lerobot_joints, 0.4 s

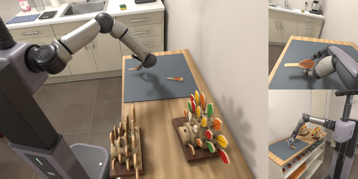R joints 113 35 -42 81 -86 72 90, 436 -437 55, 11 60 -79, 98 -20 -1, 19, tips 13 18 104, 13 61 105, 6 37 55, -9 35 49. Torso joints 825. Base. Camera -465 -689 712, 70 24 -67, 23 -97 -11
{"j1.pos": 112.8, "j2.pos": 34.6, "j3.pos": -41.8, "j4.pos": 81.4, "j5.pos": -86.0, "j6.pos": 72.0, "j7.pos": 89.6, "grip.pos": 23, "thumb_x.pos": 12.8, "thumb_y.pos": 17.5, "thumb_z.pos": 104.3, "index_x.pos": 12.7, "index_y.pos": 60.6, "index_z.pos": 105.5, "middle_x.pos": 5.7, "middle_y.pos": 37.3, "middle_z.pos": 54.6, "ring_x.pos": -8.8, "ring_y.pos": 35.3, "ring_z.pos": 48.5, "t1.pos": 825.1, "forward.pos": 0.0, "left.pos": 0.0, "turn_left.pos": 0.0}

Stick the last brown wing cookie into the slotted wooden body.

{"j1.pos": 122.0, "j2.pos": 26.0, "j3.pos": -55.6, "j4.pos": 93.3, "j5.pos": -92.3, "j6.pos": 70.9, "j7.pos": 75.0, "grip.pos": 4, "thumb_x.pos": 13.8, "thumb_y.pos": 25.7, "thumb_z.pos": 103.3, "index_x.pos": 13.3, "index_y.pos": 51.8, "index_z.pos": 104.4, "middle_x.pos": 5.7, "middle_y.pos": 37.3, "middle_z.pos": 54.5, "ring_x.pos": -8.8, "ring_y.pos": 35.8, "ring_z.pos": 48.3, "t1.pos": 825.2, "forward.pos": -0.1, "left.pos": 0.0, "turn_left.pos": 0.0}
